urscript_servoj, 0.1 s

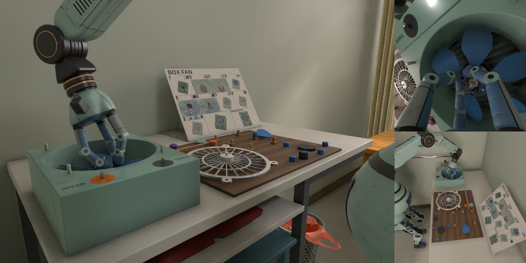R joints -31 58 66 -4 75 1, 456 274 78, -34 -22 -92, 78 48 -40, 11, tips 0 -9 145, 13 6 146, -15 8 147. Torso joints 305. Base. Camera -65 481 255, 75 -62 -22, -64 -77 -2
servoj([-0.5329, 1.0074, 1.1460, -0.0632, 1.3152, 0.0160])
rq_move(236)
set_thumb([0.000, -0.009, 0.145])
set_index([0.013, 0.006, 0.146])
set_middle([-0.015, 0.008, 0.147])
set_torso([0.305])
set_base([0.000, 0.000, 0.0000])

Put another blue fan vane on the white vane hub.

servoj([-0.5332, 1.0067, 1.1469, -0.0630, 1.3148, 0.0155])
rq_move(212)
set_thumb([0.000, -0.018, 0.146])
set_index([0.018, 0.010, 0.147])
set_middle([-0.018, 0.010, 0.147])
set_base([0.000, 0.000, -0.0001])
